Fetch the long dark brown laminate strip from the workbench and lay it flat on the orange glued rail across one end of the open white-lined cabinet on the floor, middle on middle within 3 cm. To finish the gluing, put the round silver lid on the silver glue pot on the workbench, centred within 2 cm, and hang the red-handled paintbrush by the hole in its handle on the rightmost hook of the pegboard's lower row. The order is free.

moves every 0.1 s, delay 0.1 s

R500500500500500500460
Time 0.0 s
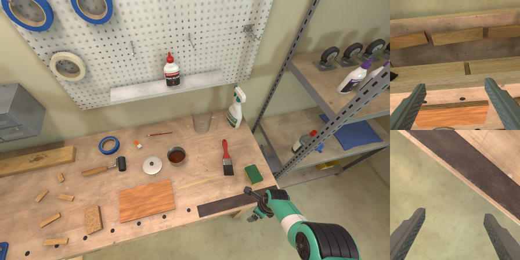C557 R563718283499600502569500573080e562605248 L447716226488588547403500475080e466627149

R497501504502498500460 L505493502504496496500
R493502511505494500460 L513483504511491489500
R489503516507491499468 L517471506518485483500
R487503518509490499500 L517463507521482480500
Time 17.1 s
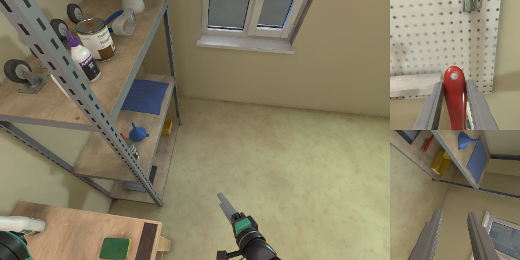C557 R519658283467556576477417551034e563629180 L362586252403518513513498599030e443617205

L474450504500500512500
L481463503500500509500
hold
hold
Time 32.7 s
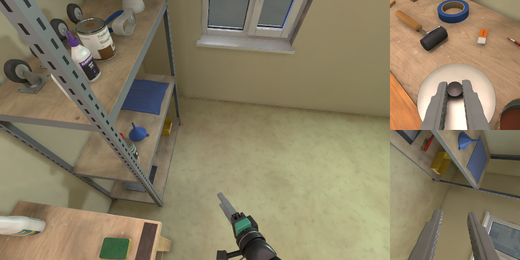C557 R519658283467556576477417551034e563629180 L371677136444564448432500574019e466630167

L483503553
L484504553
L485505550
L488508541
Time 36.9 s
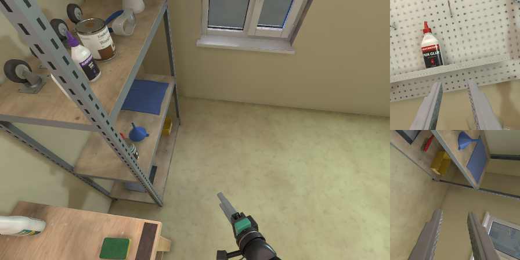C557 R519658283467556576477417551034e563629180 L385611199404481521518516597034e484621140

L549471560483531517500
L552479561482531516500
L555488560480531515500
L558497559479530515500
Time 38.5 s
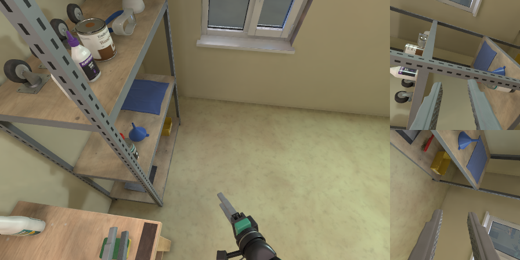C557 R519658283467556576477417551034e563629180 L451638260495525597531592478034e468625141

L508566523467510523500
L500555518471506521500
L497535511480503515500
L497517505
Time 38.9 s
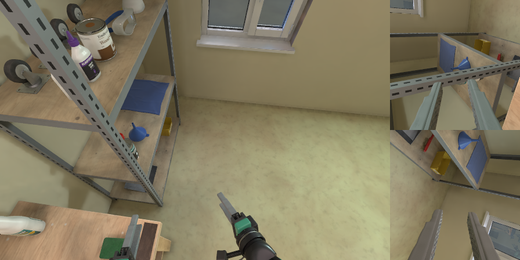C557 R519658283467556576477417551034e563629180 L453657267494553585507585447034e463629154

hold
hold
hold
hold
L500499500 B500499505
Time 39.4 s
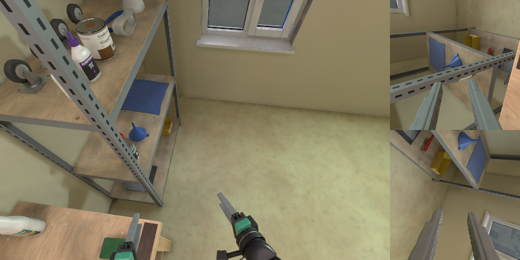C557 R519658283467556576477417551034e563629180 L453658267493556583504583444034e463629156

B500496516
B500492530
B501489543
B501487554
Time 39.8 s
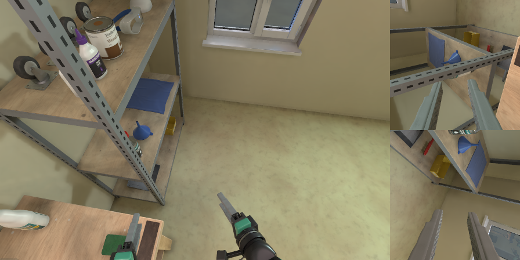C557 R519658283467556576477417551034e564629182 L453658267493556583505583444034e464629155

B502484563
B502482569
B502481574
B502481576
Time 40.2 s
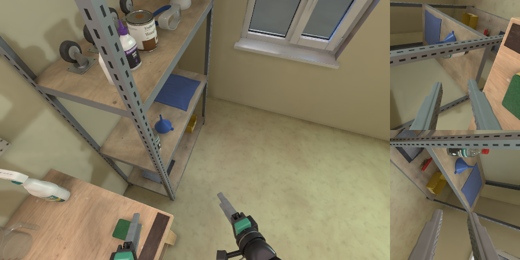C557 R519658283467556576477417551034e564629182 L453658267493556583505583444034e464629154

B502482575
B502483571
B502484566
B501485558
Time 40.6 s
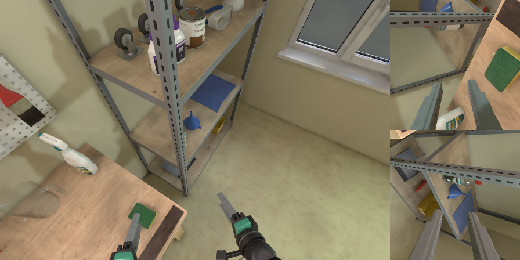C557 R519658283467556576477417551034e564629182 L453658267493556583505583444034e464629155

B501488548
B500491535
B500495522
B500498510
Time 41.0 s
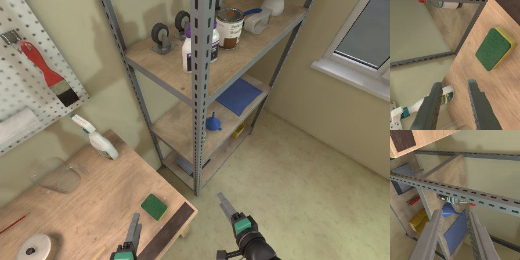C557 R519658283467556576477417551034e563629181 L453658267493556583505583444034e463629155

B500498509
B498496518
B496493532
B494490545
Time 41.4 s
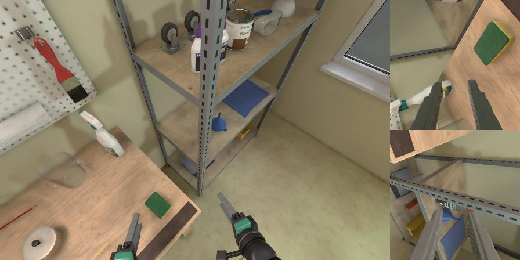C557 R519658283467556576477417551034e564629181 L453658267493556583505583444034e464629155

B493488557
B492486566
B491484571
B491483575
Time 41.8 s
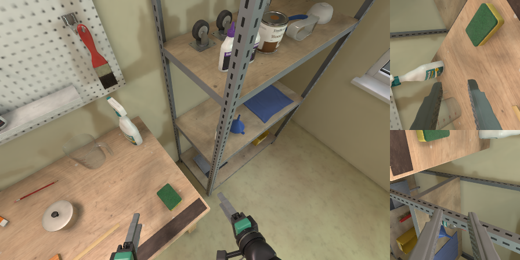C557 R519658283467556576477417551034e564629181 L453658267493556583505583444034e464629154

B491483576
B492484574
B492485570
B493487564
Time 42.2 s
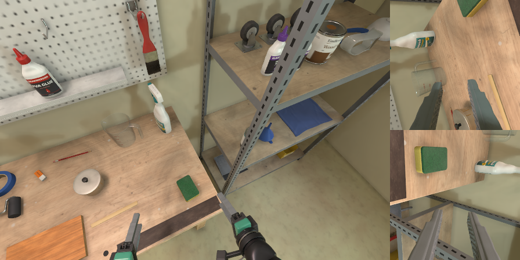C557 R519658283467556576477417551034e564629181 L453658267493556583505583444034e464629154

B494489555
B495491543
B496493530
B497496517
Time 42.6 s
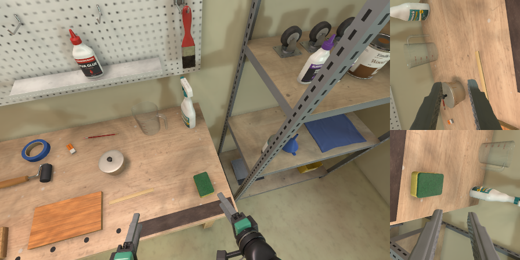C557 R519658283467556576477417551034e564629181 L453658267493556583505583444034e463629155

hold
hold
hold
hold
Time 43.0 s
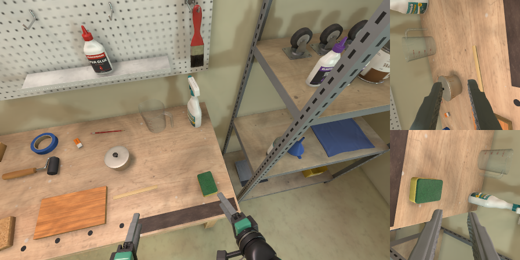C557 R519658283467556576477417551034e563629180 L453658267493556583505583444034e463629156

hold
R500502500 L500502500
R500507500e500507500 L500507500e500507500
R500515500e500516500 L500515500e500516500
R500525500e500524500 L500525500e500524500
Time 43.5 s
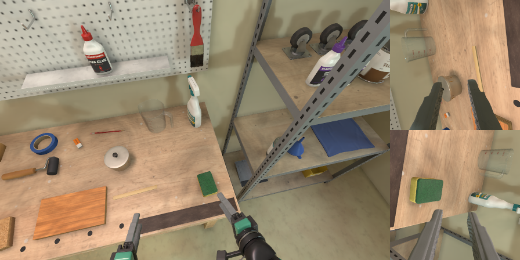C557 R519658283467556576477417551034e563629180 L453658267493556583505583444034e463629156

R500532500e500527500 L500532500e500527500
R500533500e500527499 L500533500e500527499
R500530500e500527500 L500530500e500527500
R500528500e500527500 L500528500e500527500
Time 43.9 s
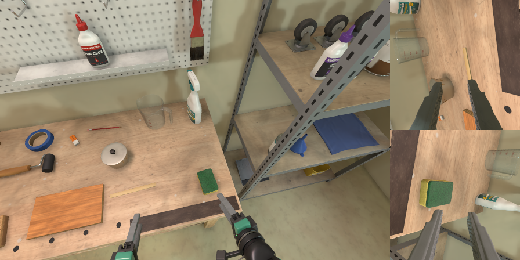C557 R519660283467556576477417551034e563629180 L453660267493556583505583444034e463629155

R500527500e500527500 L500527500e500527500
R500526500e500527500 L500526500e500527500
R500522500e500527500 L500522500e500527500
R500515500e500522501 L500515500e500522501
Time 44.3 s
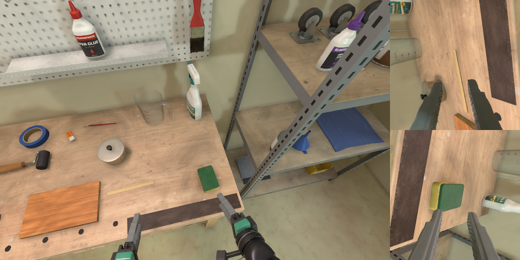C557 R519659283467556576477417551034e563629180 L453660267493556583505583444034e463629155

hold
hold
hold
hold
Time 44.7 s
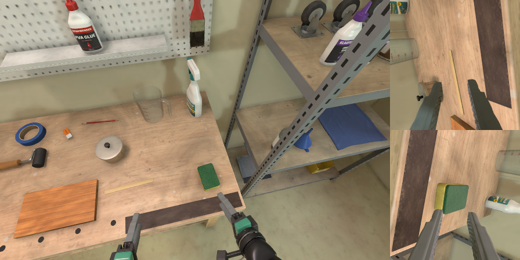C557 R519658283467556576477417551034e563629180 L453658267493556583505583444034e463629156

R500512511 L500512512500501500500
R501524522500501500500 L499523523
R501533531500502500500 L498532533500502500500
R501534533 L498534535500502500500
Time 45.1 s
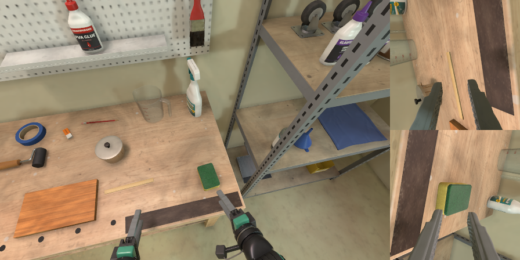C557 R519664288467556576478417551034e561629184 L452664273494556583504583444034e462629161

R501532527500502500500 L499531529
R502527521 L499527522
R502522512 L500522513
R501516505 L500517506
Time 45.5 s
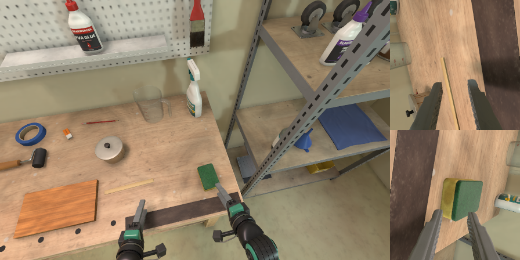C557 R519673296468556577479417552034e558630191 L452673281495556583503583444034e461630170

R500510501 L500510502500501500500
R500505500
hold
hold
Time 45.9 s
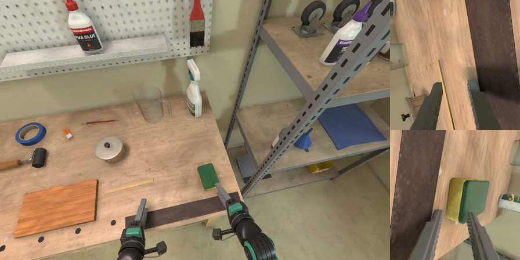C557 R519675296468556577479417552033e558630192 L452675282496555583503583445034e461630171

hold
R501503498 L500503497499500500500
R501503495 L501504494
R502503491 L501504490
R503503487 L502504486
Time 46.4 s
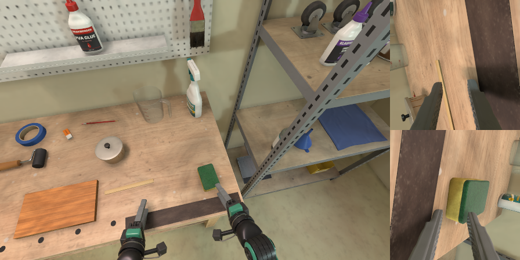C557 R519675296468555577479417551033e559630191 L452675281496555583503583445034e461630169

R504503483 L503504483
R504503482 L504504482
R503504482 L504504482
R503503484 L504504483
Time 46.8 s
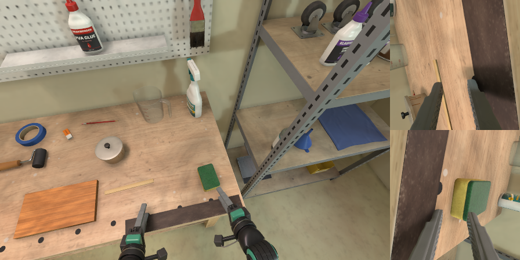C557 R520675292468555577479417551033e560630187 L453675277496555584503584445034e462630165

R502502487 L503503485
R502500491 L503501488
R501496494 L502498491
R501492496500500500500 L501494495
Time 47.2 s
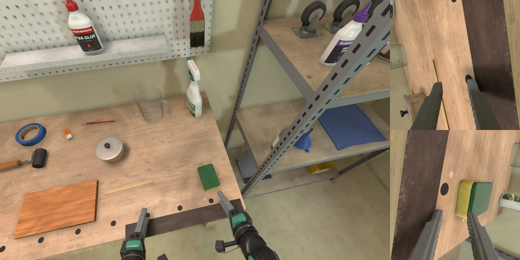C557 R521675289468556577479417551034e561629185 L454675274496556583503583444034e462630163

R502491496504500501500 L501492495503499500500
R503492493509501503500 L500492494508499501500
R504496488514501505500 L502495488514499501500
R505498482517501507500 L503497482518499501500
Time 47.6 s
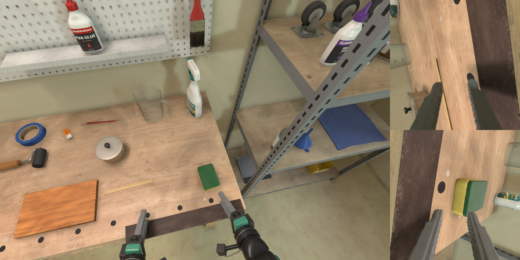C557 R522672287468549581482413545034e562629181 L454673272495550586503587450034e462629159

R506497476519500507500 L505496475521500501500
R507494470520499508500 L506494469522500501500
R508491464520499508500 L507491463523501501500
R509489461519498508500 L508489461522502501500
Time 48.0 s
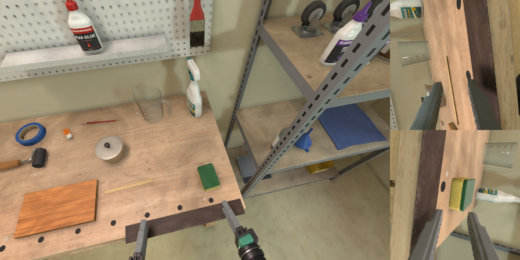C557 R524671278464527589489404525034e566627172 L456671263494528596502596472034e463627148

R507490470514499506500 L506490470516502501500
R504494483508499504500 L504494483
R501497494
hold
